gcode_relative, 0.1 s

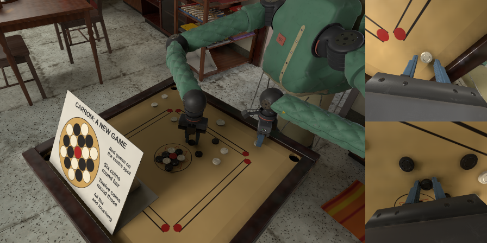R 725 203 12, 0 -1 -100, -80 60 0, 30. L 469 317 28, 1 0 -100, -64 -77 0, 42. Base. Camera 1083 918 819, -30 -69 -66, -92 38 2

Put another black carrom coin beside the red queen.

T1 G91 G1 X-0.3 Y0.7 Z1.6 A0.0 B0.0 C0.0 S23.4
